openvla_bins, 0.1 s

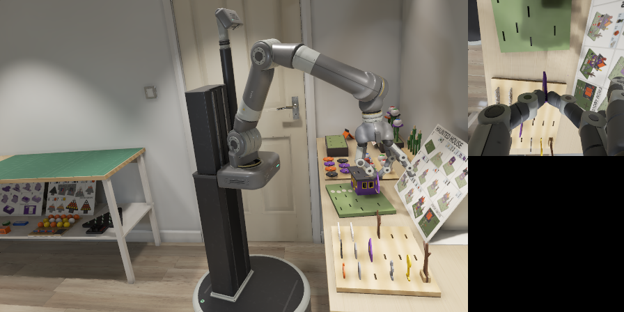R 470 52 1131, 20 94 29, 97 -14 -20, 0, tips 0 -12 175, 30 103 174, 0 10 177, -30 96 176. Base. Camera 649, -12 -94 -31

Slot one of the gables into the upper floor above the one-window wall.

133 121 146 127 127 127 0 128 128 128 128 128 128 128 128 128 128 128 128 128 128 128
